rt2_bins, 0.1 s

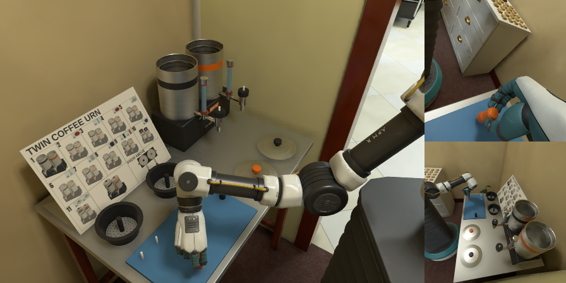R 481 -98 74, 0 0 -100, -15 99 0, 16, tips 16 30 125, 24 62 125, 6 61 126, -9 40 58, -21 40 53. Base. Camera 419 346 833, 5 -77 -64, -100 -7 1

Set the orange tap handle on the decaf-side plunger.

0 125 110 135 128 128 112 251 128 128 128 128 128 128 128 128 128 128 128 128 127 129 127 128 128 128
